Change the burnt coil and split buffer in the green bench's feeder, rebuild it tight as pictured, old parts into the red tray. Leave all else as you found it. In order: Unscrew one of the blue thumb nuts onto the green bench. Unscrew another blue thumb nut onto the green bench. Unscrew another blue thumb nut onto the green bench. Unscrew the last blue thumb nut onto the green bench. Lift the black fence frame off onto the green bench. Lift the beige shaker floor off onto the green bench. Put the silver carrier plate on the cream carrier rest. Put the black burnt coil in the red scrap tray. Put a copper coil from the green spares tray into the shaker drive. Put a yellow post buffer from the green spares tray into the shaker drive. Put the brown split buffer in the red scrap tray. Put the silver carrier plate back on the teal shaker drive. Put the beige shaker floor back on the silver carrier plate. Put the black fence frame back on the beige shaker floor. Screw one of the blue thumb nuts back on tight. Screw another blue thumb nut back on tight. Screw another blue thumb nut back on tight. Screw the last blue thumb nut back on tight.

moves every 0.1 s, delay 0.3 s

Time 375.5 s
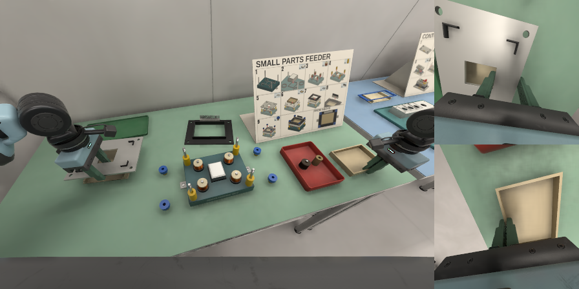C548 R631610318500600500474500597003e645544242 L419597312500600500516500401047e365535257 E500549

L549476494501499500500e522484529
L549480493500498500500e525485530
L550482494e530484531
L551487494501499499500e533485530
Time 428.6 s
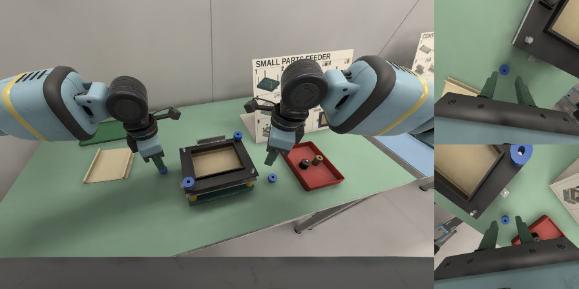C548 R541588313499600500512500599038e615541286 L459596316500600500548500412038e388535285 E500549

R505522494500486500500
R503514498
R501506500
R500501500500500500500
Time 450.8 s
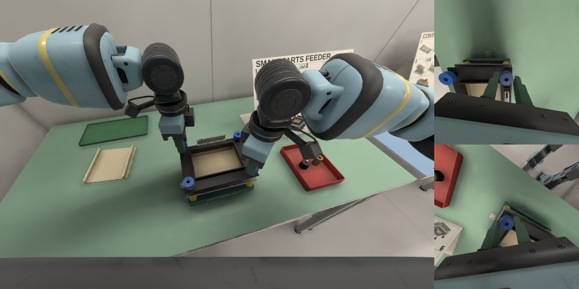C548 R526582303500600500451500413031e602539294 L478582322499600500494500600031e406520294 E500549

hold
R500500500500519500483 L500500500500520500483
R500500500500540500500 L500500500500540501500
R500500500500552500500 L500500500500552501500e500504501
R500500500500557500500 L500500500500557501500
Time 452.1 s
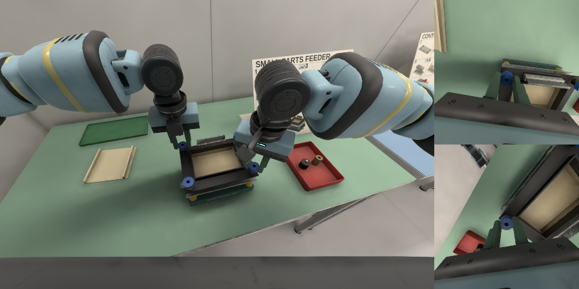C548 R526582303500600500420501560025e602536293 L478582322500600500600500493026e405526295 E500549

R499500500501560500500 L500500500500560501500
R499500501500560501500e500495499 L500500500500560501500e501504501
R499500501500560501500 L500500500500560501500
R499500501501560501500 L500500500500560501500
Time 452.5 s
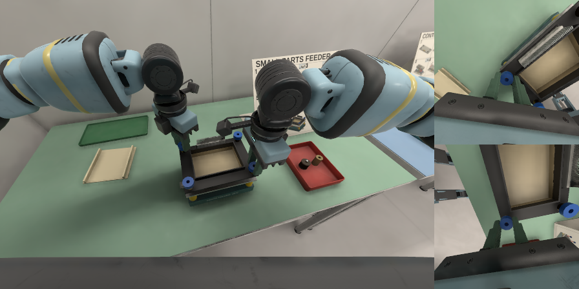C548 R526582303501600500496500600025e603534293 L478582322500600500558500418026e405528295 E500549

R499500501501560501500e500494500 L500500500500560501500e501502500
R499500501500560500500 L499500500500560501500
R499500501500560500500 L499500500499560501500
R499500502501560501500e500494499 L500500500499560502500e502503501
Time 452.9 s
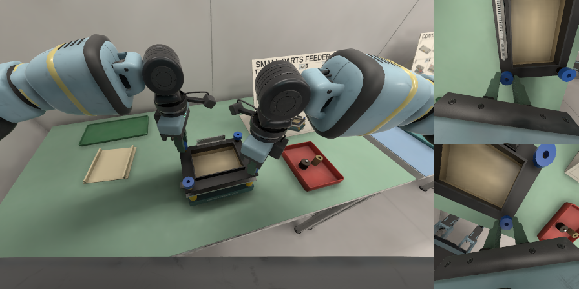C548 R526582303500600500575500566025e603532293 L478582322500600500473500404026e405530295 E500549

R499500502501560500500 L500501500500560502500
R499500502501560500500 L500501500500560501500
R499500502501560501500e500493499 L500501500499560501500e500502500
R499500502501559501500 L500501500499559501500
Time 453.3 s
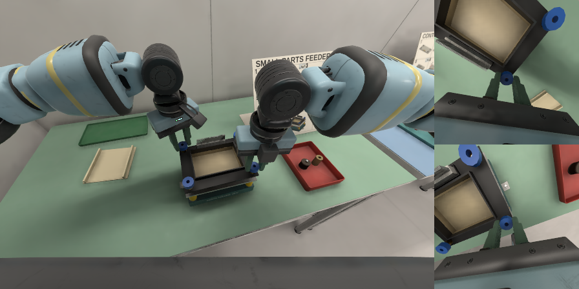C548 R526582303500600499599500484025e603530293 L478582322500600500408500460026e406531295 E500549

R500500501501555500500 L500501500499555501500
R500499501501545500515 L500501500500545501515
R500499501501509500509e500497499 L500500500500509500509e500498500
R500499501501472500500 L500500500500472500500
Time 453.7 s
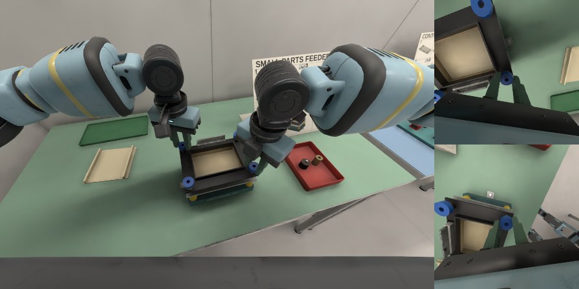C548 R526583303500600499551499414025e603528293 L478582322500600500411500545026e406533296 E500549

R500500500500451500500 L500500500501450499500
R500501500500443500500e500505501 L500501500501443499500e499496499
R500501500500440500500 L500500501500441499500
R500500500500440500500 L500499500500440499500
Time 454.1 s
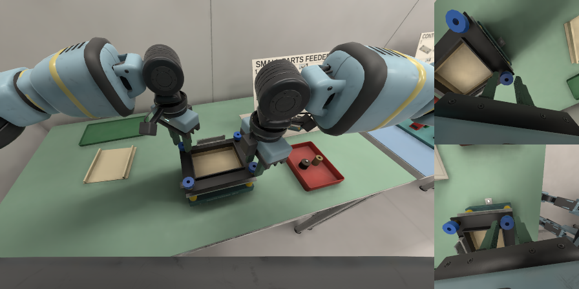C548 R526582303500600500553500415034e603529293 L478583322499600500410499543034e406533296 E500549

R500500500500440499500 L500500500500440499500e501496500
R500500500501440499500e499503501 L500500500501440499500
R500500500500440500500 L500499500501440499500
R500500500500440500500 L500499500500440499500
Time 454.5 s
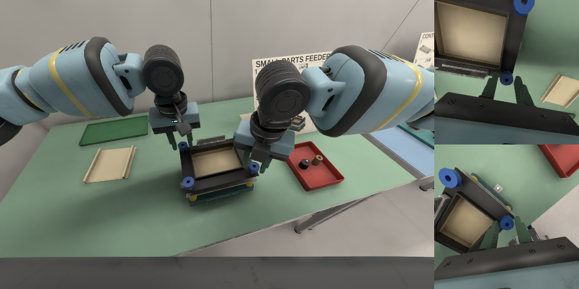C548 R526582303500600500599500487034e603531293 L478582322500600500410500457034e406531295 E500549

R500501500500441499500e500504501 L500500500500440499500e500495499
R500500500500440499500 L500501500500440500500
R500500500500440500500 L500500500500440499500
R500500500500440500500e500504500 L500500500500440499500e500496500
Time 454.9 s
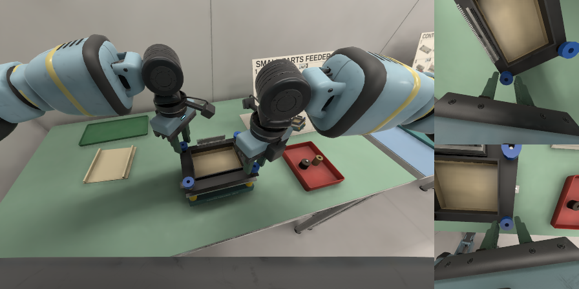C548 R526582303500600500573500569034e603533293 L478582322500600500476500403034e405529295 E500549

R501500500500440500500 L500500500500441499500
R500500500500440500500 L500500500501441499500e501492499
R500500500500441500500 L500500500501440499500
R500500500501440500500e500502500 L500499500500440499500
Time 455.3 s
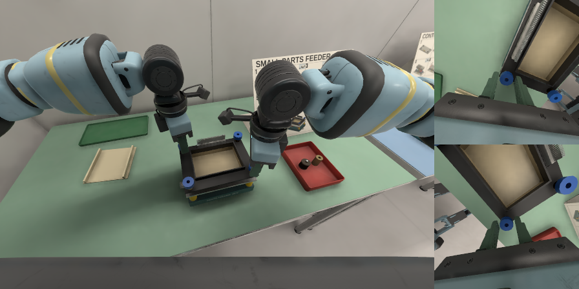C548 R526582303500600500492500600034e603535293 L478582322500600500560500420034e406528295 E500549

R500500500501440500500 L500500500500440499500
R500500500501440499500 L500500500501440499500e501493499
R500500500500440499500 L500500500501440499500
R500500500500440500500e500502500 L500500500500440499500
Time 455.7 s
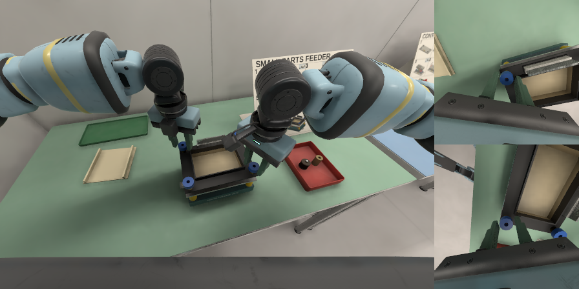C548 R526582303500600500418500557034e603536293 L478582322500600500600500496034e406525295 E500549

R500500500500440500500 L500500500500440499500
R500500500500441500497 L500500500501441499497e501494499
R500501500500445500507 L500500500501445499500
R500500500500453500500 L500500500500453499500e500492498
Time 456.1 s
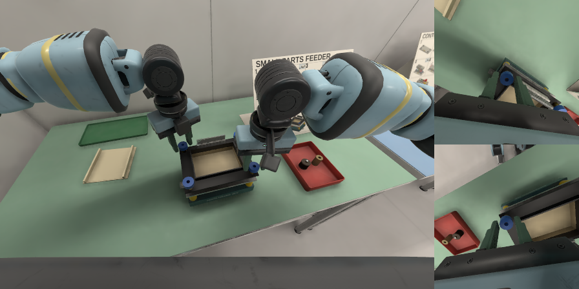C548 R526582303500600500404500472034e603538293 L478582322499600500565500576034e406523294 E500549

R500500500500472500500 L500500500500472499500
R500500500500490500500 L500499500500490500500
hold
hold
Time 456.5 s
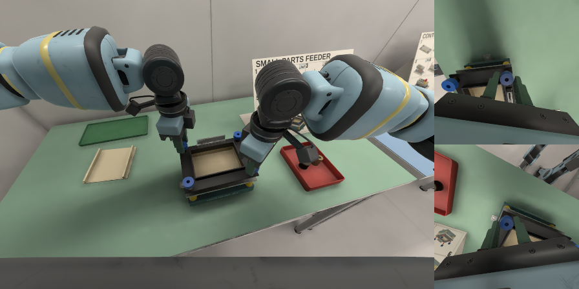C548 R526582303500600500448500414031e602539294 L478583322500600500497500600031e406520294 E500549

hold
hold
R500500500500523500483 L500500500500523500483
R500500500500546500500e500496500 L500500500500546500500
R500500500500555500500 L500501500500555501500
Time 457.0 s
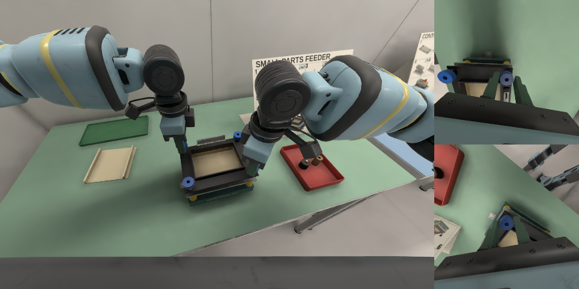C548 R526582303500600500451500413031e602539294 L478582322499600500494500600031e406520294 E500549

R500500500500555500500 L500501500499555501500e500504501
R500500500500555500500 L500501500499555501500
R500500500500555500500e500495500 L500501500499555501500
R500500500500556500500 L500501500499556501500
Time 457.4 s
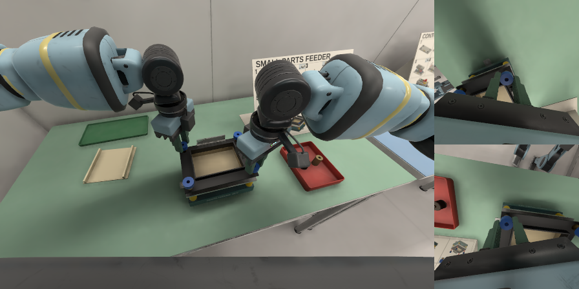C548 R526582303500600500409500459025e603538294 L478582322500600501554499584027e406523294 E500549

R499500500500556500500 L500501500500556501500e500505501
R499500500500555500500 L500501500500555502500
R499500500500555500500 L500501500500555502500
R499500500500556501500e501495499 L500501500499556502500e501504501
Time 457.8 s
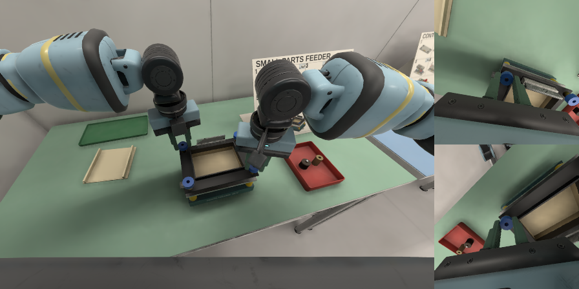C548 R526582303500600500408500539025e603536293 L478582322500600500598500517027e405525294 E500549

R499500501500556501500 L500501500499556502500
R499500501500555500500 L500501500500555501500
R499500501500555500500 L500501500500556501500e501503501
R499500501500556501500e501494499 L500501500500556501500
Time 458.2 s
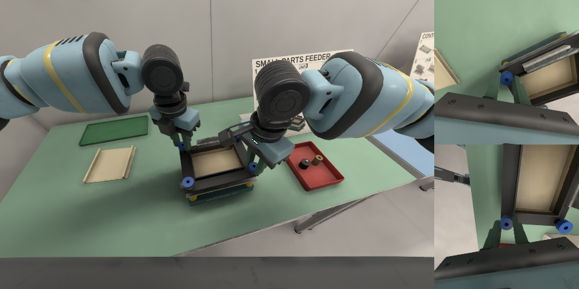C548 R526583303500600500466500594025e603535293 L478583322500600500580500440027e406528295 E500549

R499500501501556501500 L500501500500555501500
R499500501501556501500 L500501500500555501500
R499500501500555500500 L499501500500556501500e499503500
R499500501500555500500 L499501500499556501500
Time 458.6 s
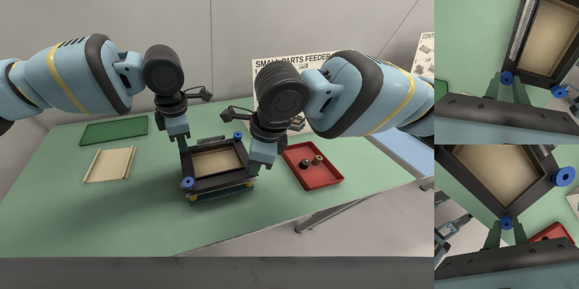C548 R526583303500600500545500589025e603533293 L478582322500600500510500401027e406529295 E500549

R499500501500556501500e500493499 L499501500499556501500
R499500501501556501500 L500501500499555501500
R499500501501554500500 L500501500499553501500e502502501
R499500501500545501500 L500500500500545501500
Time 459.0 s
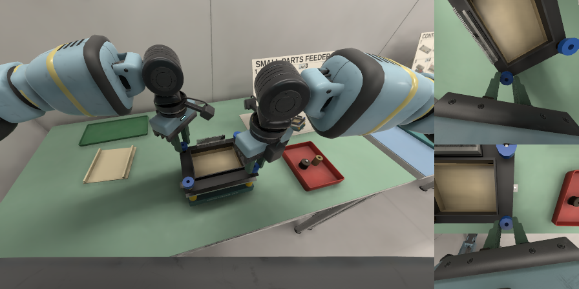C548 R526583303500600499596500528025e603531293 L478582322500600501434500425027e405531295 E500549

R499500501500535501500 L500500500500536501500
R499500501500526500500 L500500500500527501500
R499500501501520500500 L500500500500520500500
R499500501501515500500 L500500500500513500500
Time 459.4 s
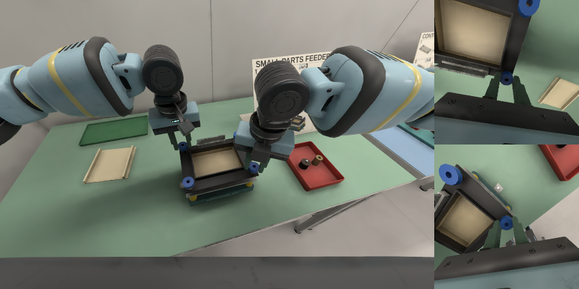C548 R526583303500600499591500459025e603530293 L478583322500600500401500485027e405532296 E500549

R499500501500511501500 L500501501500509500500
R499500501500508501500 L500501501500506500500
R499500501500507501500 L500501500500504500500
hold
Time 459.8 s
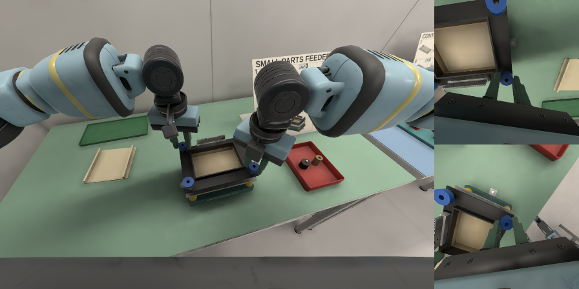C548 R526583303501600500578499438025e603529293 L478583322500600500401499512026e406533296 E500549

hold
L500500500500512500500
L500501500500523501500e500498500
L500501500500523501500
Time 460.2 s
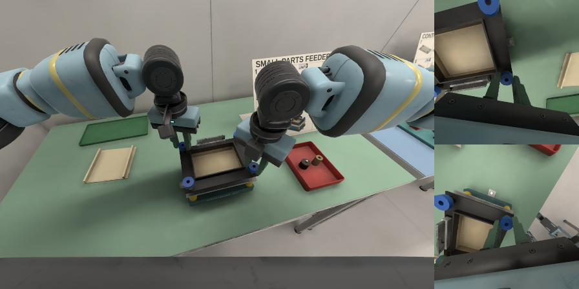C548 R526583303500600500575500434025e603530293 L478583322500600501402500517026e405533296 E500549

L500501500499518500500
L500500500499513500500
L500500500500508500500
L500500500500505500500
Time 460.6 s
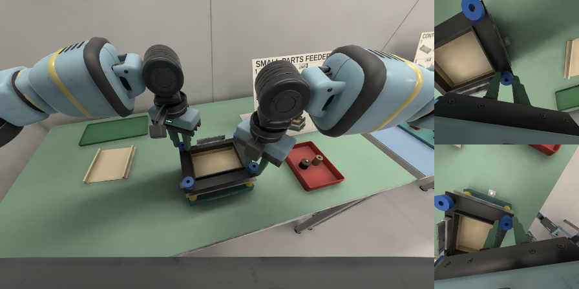C548 R526582303500600499575500433025e603529293 L478582322499600501409499541025e405532296 E500549

hold
hold
R499500501501501500514 L500500500500502500514
R499500501501501500513 L500500500500502500512
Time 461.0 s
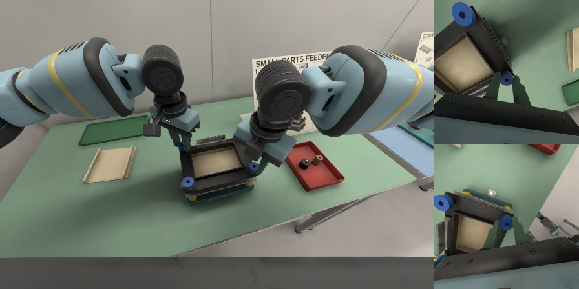C548 R526582303500600500574500433025e603529293 L478582322500600500413500549026e405533296 E500549

R500500501500501500500
hold
R500498500 L500499500
R500490499e499492499 L500491500
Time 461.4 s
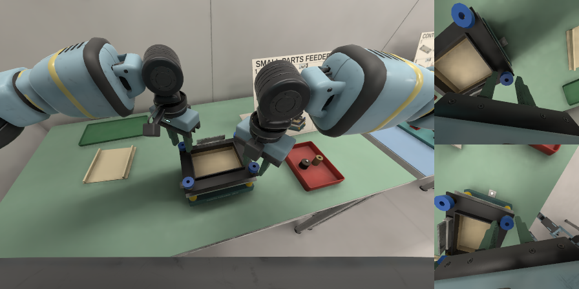C548 R526582303500600500574500433038e603529293 L478582322500600500413500550038e406533295 E500549

R502482500500498500504e501487497 L499481499500498500505
R510478504500489500500 L491477494500489500500
R519479508500478500511 L482478488500477500510
R528484512500466500500 L473485483500465500500
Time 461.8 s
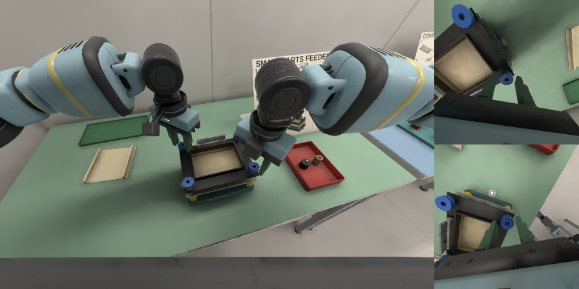C548 R526580303500600500574500433038e603526292 L478580322500600500413500550041e406531295 E500549

R534489515500457500507 L468489480501457500507e468491480
R536493515500454499500 L466493478500454499500e467492477
R536494515500454499500 L466493478500454499500e467495475
R535494515500456500500 L466494478500456499500e468496473
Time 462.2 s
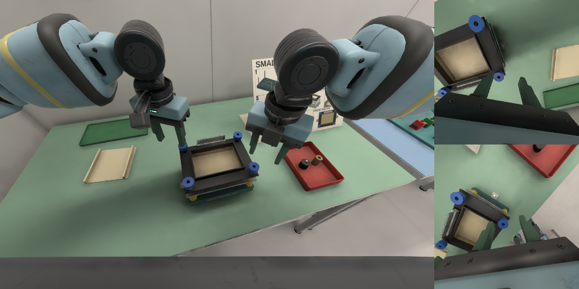C548 R535572307500600500594500465059e612527287 L469572316499600501401499513059e395527289 E500549

R533494514500459500500 L470494480500460500500
R528495512501466499500 L475496483499467500500
R516497507501480499500 L486497491499481500500
hold
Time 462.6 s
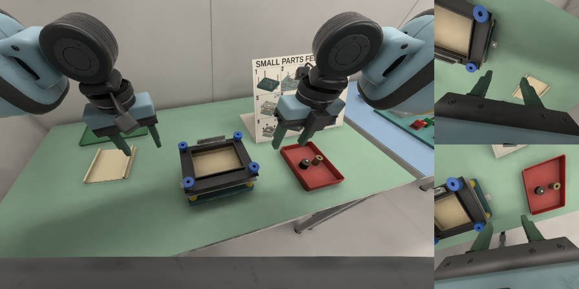C548 R551569314499600500595501530060e621530281 L455569307500600501414501449060e382525278 E500549

hold
hold
L500500500500500500500
hold
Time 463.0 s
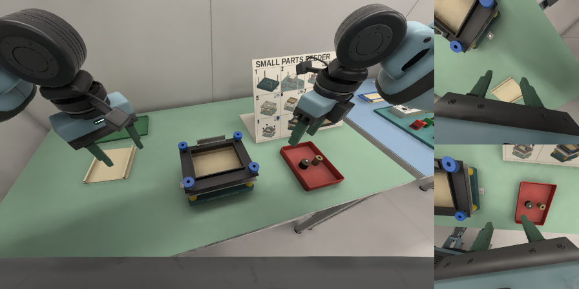C548 R556568316500600500585500553060e622530279 L449568304500600500429500430060e379525275 E500549

hold
hold
hold
hold
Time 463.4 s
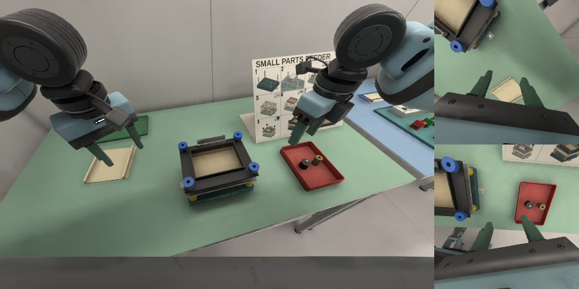C548 R556568316500600500585500553060e622530279 L449568304500600500429500430060e379525275 E500549

hold
hold
hold
hold
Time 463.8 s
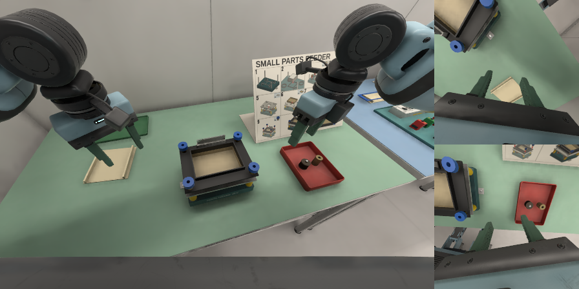C548 R556568316500600500585500553060e622530279 L449568304500600500429500430060e379525275 E500549

done
